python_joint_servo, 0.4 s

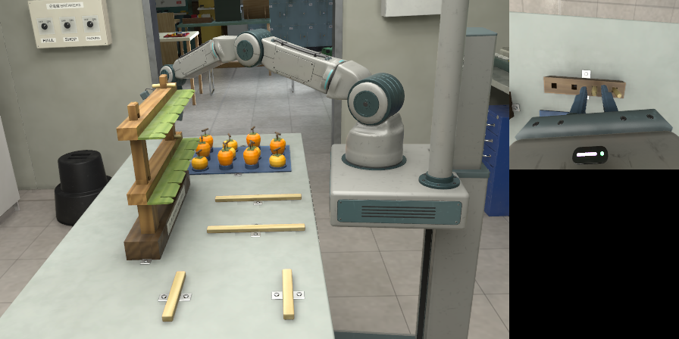R joints 27 68 0 45 10 58 -47, 729 -311 68, 20 5 -98, 26 -96 0, 26. Torso joints 582. Base. Camera 162 1263 581, 16 -92 -36, -99 -15 -5
arm.servo_j([0.478, 1.178, 0.000, 0.793, 0.168, 1.019, -0.822])
arm.gripper.move(0.026)
torso.move(0.582)
base.move(0.000, 0.000, 0.000)

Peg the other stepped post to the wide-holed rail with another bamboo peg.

arm.servo_j([0.478, 1.172, 0.000, 0.789, 0.168, 1.028, -0.821])
arm.gripper.move(0.000)
